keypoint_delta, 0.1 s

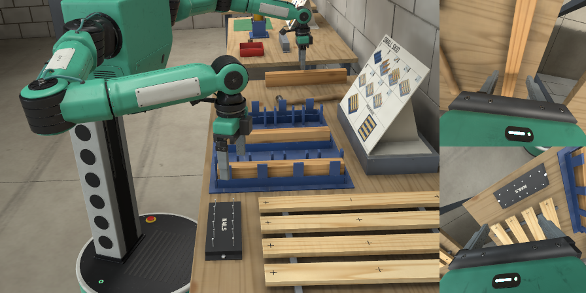R 0 515 950, 0 100 0, 33 0 94, 110. L 342 635 2112, 0 100 -1, 1 1 100, 62. Base. Camera 749, -3 45 89, 100 6 0

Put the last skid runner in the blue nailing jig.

R500500500 L511537498500499500500499500 B500500500
